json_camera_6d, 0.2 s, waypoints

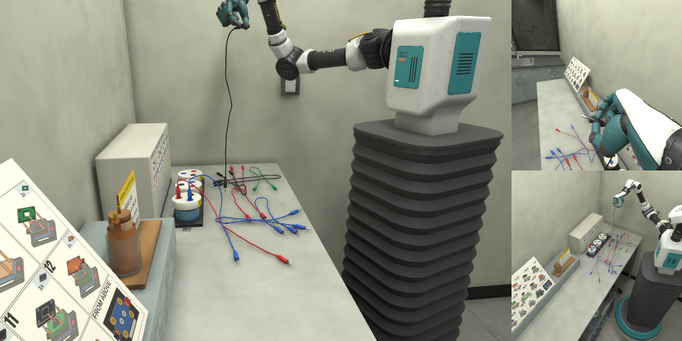R -43 -416 1087, 29 94 -18, -64 5 -76, 0, tips 17 35 107, 19 55 109, 7 45 62, -10 44 56, -22 42 51. Base. Camera 512, 0 -95 -33
{"arm": {"position": [-0.043, -0.416, 1.087], "rotation": [0.709, -0.338, -0.619, -0.643, 0.050, -0.764], "gripper": 0.000, "thumb": [0.017, 0.035, 0.107], "index": [0.019, 0.055, 0.109], "middle": [0.007, 0.045, 0.062], "ring": [-0.010, 0.044, 0.056], "little": [-0.022, 0.042, 0.051]}, "base": [0.000, 0.000, 0.000]}

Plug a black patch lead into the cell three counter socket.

{"arm": {"position": [-0.024, -0.411, 1.091], "rotation": [0.915, -0.161, -0.370, -0.371, 0.023, -0.928], "gripper": 0.000, "thumb": [0.019, 0.047, 0.101], "index": [0.022, 0.042, 0.100], "middle": [0.007, 0.046, 0.061], "ring": [-0.010, 0.044, 0.056], "little": [-0.021, 0.041, 0.051]}, "base": [0.000, -0.001, 0.000]}
